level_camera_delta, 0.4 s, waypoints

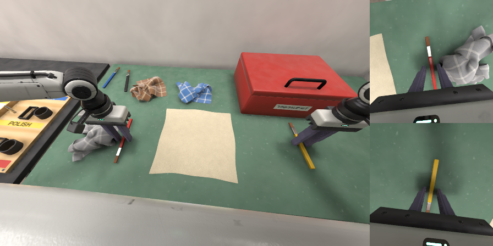R 454 453 232, 0 100 0, -100 0 6, 37. L -244 454 253, 0 100 0, -100 0 6, 36. Base. Head 6 54. Camera 1268, 0 81 58, 100 0 0

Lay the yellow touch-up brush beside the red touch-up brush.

R500499500500500500488 L500500500500500500487 B500500500
